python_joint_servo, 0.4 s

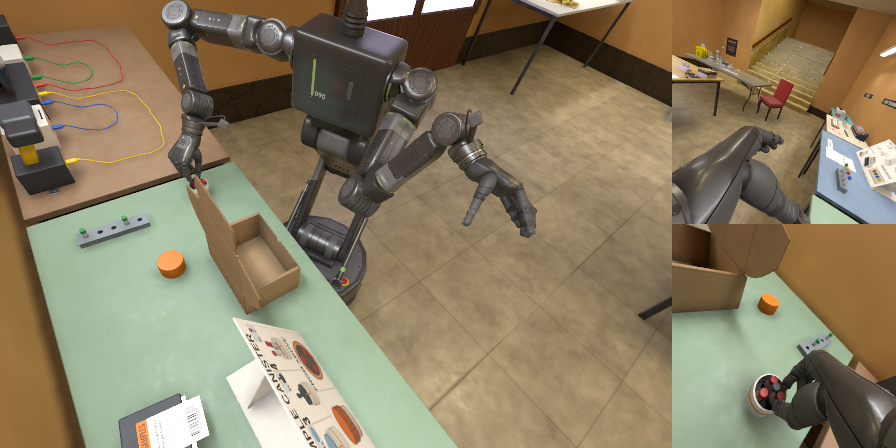R joints 34 86 -64 130 31 -44 70, 352 -316 861, 0 11 -99, 100 1 0, 2, tips 15 34 124, 16 58 126, 6 45 63, -10 43 56, -22 42 51. L joints 50 -7 35 137 -42 -90 43, 389 498 1185, 81 27 -51, 25 -96 -12, 96, tips 15 12 123, 21 -106 124, 4 -106 125, -13 -107 122, -28 -104 102. Torso joints 319. Base. Camera 943 334 1648, -63 -18 -76, -42 90 14
right.servo_j([0.598, 1.493, -1.123, 2.275, 0.548, -0.771, 1.213])
right.gripper.move(0.002)
right.move_thumb(0.015, 0.034, 0.124)
right.move_index(0.016, 0.058, 0.126)
right.move_middle(0.006, 0.045, 0.063)
right.move_ring(-0.010, 0.043, 0.056)
right.move_little(-0.022, 0.042, 0.051)
left.servo_j([0.877, -0.115, 0.607, 2.391, -0.726, -1.567, 0.745])
left.gripper.move(0.096)
left.move_thumb(0.015, 0.012, 0.123)
left.move_index(0.021, -0.106, 0.124)
left.move_middle(0.004, -0.106, 0.125)
left.move_ring(-0.013, -0.107, 0.122)
left.move_little(-0.028, -0.104, 0.102)
torso.move(0.319)
base.move(0.000, 0.000, 0.000)

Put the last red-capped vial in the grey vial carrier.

right.gripper.move(0.007)
right.move_thumb(0.015, 0.031, 0.124)
right.move_index(0.015, 0.062, 0.126)
right.move_ring(-0.011, 0.043, 0.056)
right.move_little(-0.021, 0.041, 0.051)
